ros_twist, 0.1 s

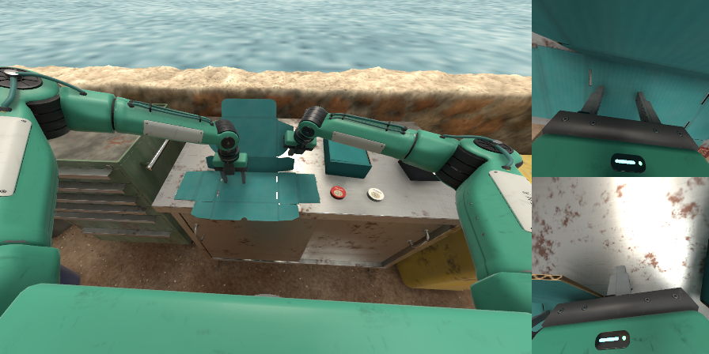R 692 -72 953, 37 21 -91, 9 -98 -19, 0. L 566 146 915, 0 0 -100, 3 -100 0, 60. Base. Head 3 49. Camera 131 4 1438, 66 3 -75, 5 -100 0

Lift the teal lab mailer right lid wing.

right_twist: {linear: {x: 0.000, y: 0.000, z: 0.000}, angular: {x: 0.00, y: 0.00, z: 0.00}}
right_gripper: {position: 0.000}
left_twist: {linear: {x: 0.000, y: 0.000, z: 0.000}, angular: {x: 0.00, y: 0.00, z: 0.00}}
left_gripper: {position: 0.060}
cmd_vel: {linear: {x: 0.000, y: 0.000}, angular: {z: 0.00}}
head: {pan: 0.00, tilt: 0.00}
